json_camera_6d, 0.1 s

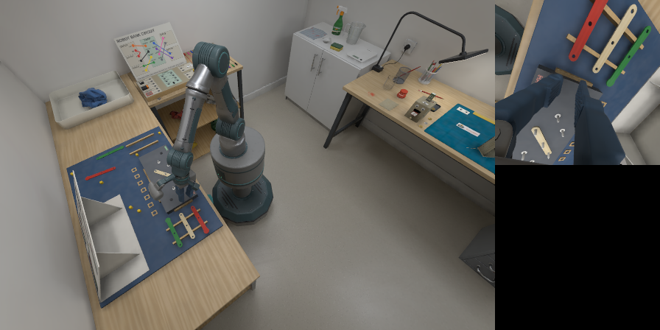R -298 153 947, -18 71 68, -65 43 -63, 26. Base. Camera 1778, -2 -56 -83
{"arm": {"position": [-0.298, 0.153, 0.947], "rotation": [0.739, 0.553, -0.384, -0.649, 0.432, -0.627], "gripper": 0.026}, "base": [0.000, 0.000, 0.000]}

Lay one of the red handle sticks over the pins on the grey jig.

{"arm": {"position": [-0.262, 0.187, 0.925], "rotation": [0.658, 0.613, -0.438, -0.727, 0.366, -0.581], "gripper": 0.026}, "base": [0.000, 0.000, 0.000]}
